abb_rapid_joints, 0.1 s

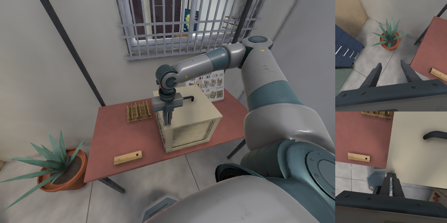R joints 102 48 -103 132 -87 81 95, 446 -209 315, -1 0 -100, -20 -98 0, 8. L joints 106 89 -98 137 -107 88 72, 459 485 373, 38 17 -91, 42 -91 0, 69. Torso joints 768. Base. Camera 123 -37 777, 61 -33 -72, -47 -88 0
T_ROB_R: MoveAbsJ [102.2,47.9,-103.5,132.4,-86.5,81.4,95.0], vmax, fine, tool0;
T_ROB_R: g_MoveTo 8.2;
T_ROB_L: MoveAbsJ [106.4,88.7,-98.0,136.6,-107.5,87.8,72.3], vmax, fine, tool0;
T_ROB_L: g_MoveTo 69.0;
Set_torso [768.1];
Set_base [0.0,0.0,0.0];

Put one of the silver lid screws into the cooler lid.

T_ROB_R: MoveAbsJ [102.1,48.3,-103.6,132.6,-86.9,81.5,95.0], vmax, fine, tool0;
T_ROB_R: g_MoveTo 0.0;
T_ROB_L: MoveAbsJ [106.4,88.7,-98.0,136.6,-107.4,87.8,72.3], vmax, fine, tool0;
